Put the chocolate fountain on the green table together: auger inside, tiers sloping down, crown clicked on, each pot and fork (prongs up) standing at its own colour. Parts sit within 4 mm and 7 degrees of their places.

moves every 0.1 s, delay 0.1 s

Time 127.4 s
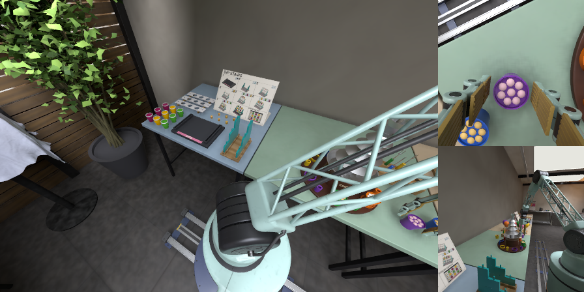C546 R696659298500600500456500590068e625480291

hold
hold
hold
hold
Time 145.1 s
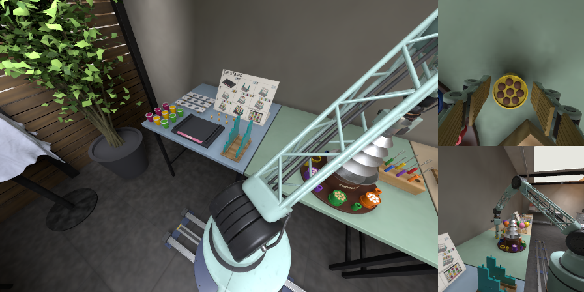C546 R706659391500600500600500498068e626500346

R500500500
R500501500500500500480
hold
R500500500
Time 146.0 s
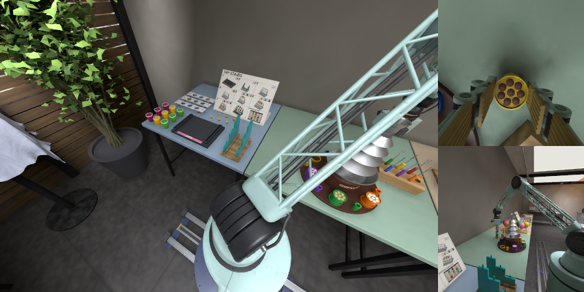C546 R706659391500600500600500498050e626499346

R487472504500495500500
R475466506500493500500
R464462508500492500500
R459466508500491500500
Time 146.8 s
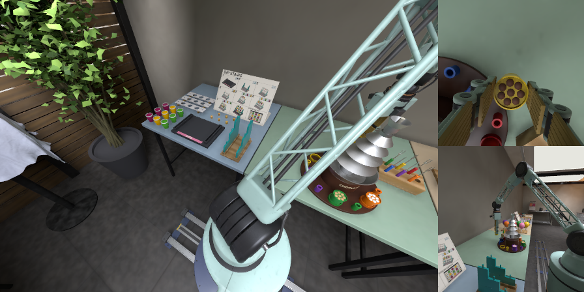C546 R682636396502600501599498517050e604479343

R446496494500492502500
R446502491499492502500
R449509487499491502500
R451513484499491502500
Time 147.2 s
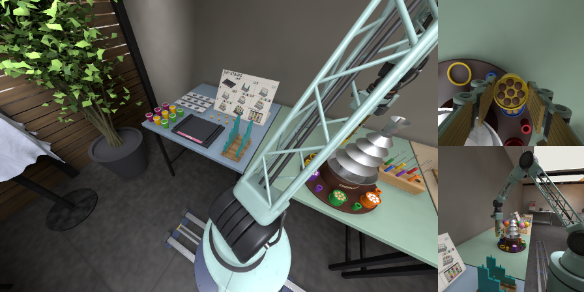C546 R660634393502600501596498529050e591468340

R454518481499492502500
R460522481500493502500
R470523484500494502500
R480522487499495502500
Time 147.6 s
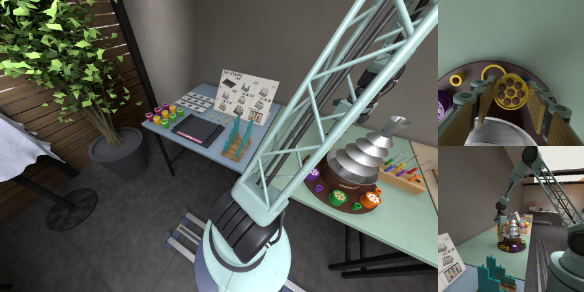C546 R641641386502600501592498540050e583464339

R490518493499496502500
R496513497499497502500
hold
R500502500
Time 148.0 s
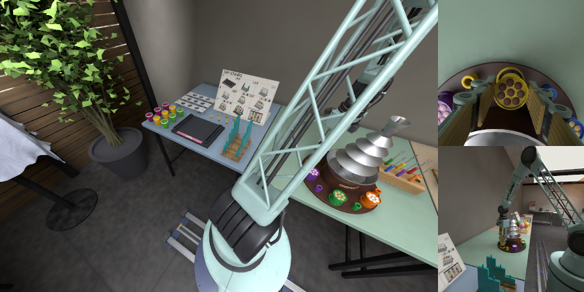C546 R635648383501600500589499546050e585466341

hold
hold
R500504500
R500508500
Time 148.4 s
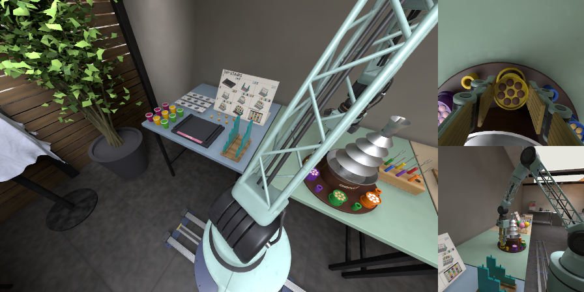C546 R635649383500600500589500546050e586466341

R500511501
R500510500
R500510500
R500508500
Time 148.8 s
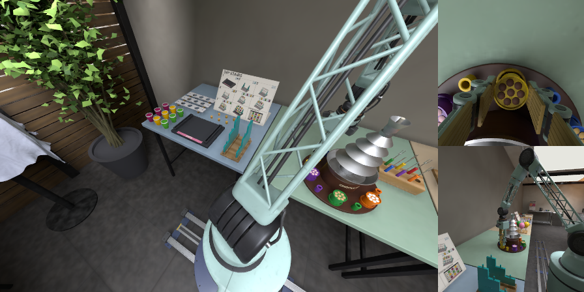C546 R635653383500600500589500546050e588468343

R500504500
R500501500
hold
hold
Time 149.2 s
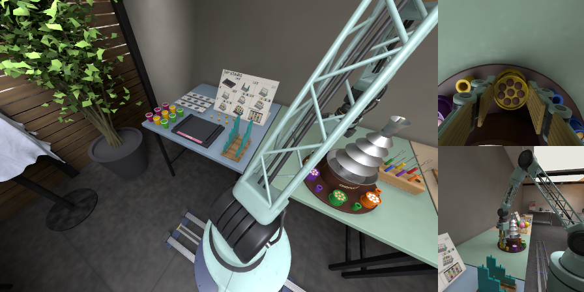C546 R635655383500600500589500546050e589469344

R500500500500500500518
hold
hold
hold
hold
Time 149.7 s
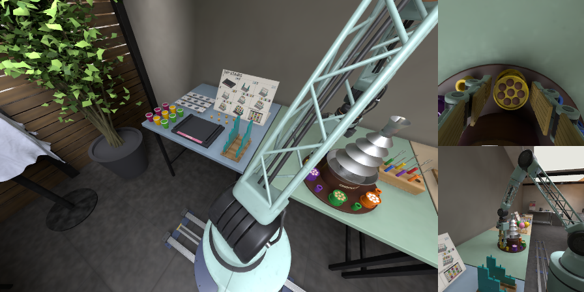C546 R635655383500600500589500546068e589469344

hold
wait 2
R500491500
R500481501
R504467507500497500500
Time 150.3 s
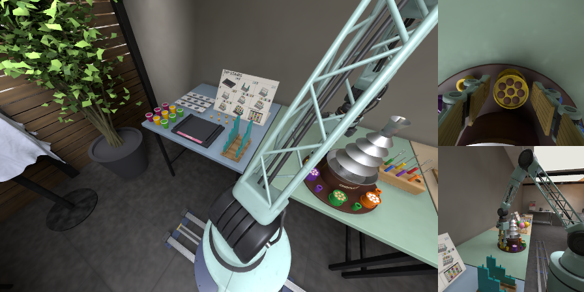C546 R635653383500600500589500546068e588469343

R510459514500495500500
R519454520500493500500
R527456521500493500493
R538462516500493501500
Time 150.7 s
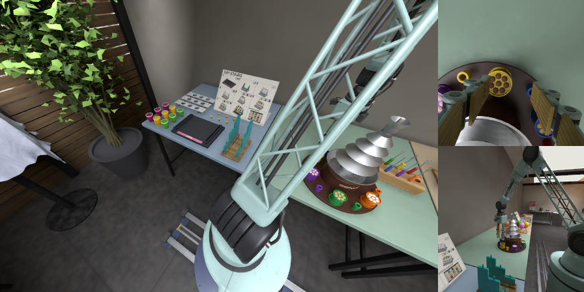C546 R642634390500600500584499554068e581462338

R545467506500492501476
R551475495500492500500
R552480487500493499471
R552485479500493499500
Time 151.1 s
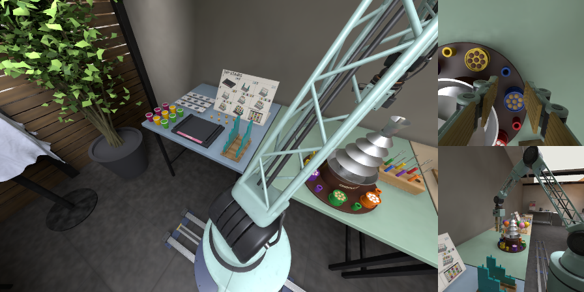C546 R662622390499600500578501563035e588464335

R551489473500493499489
R550492469500493499500
R549493466500494499500
R548494464500494499500
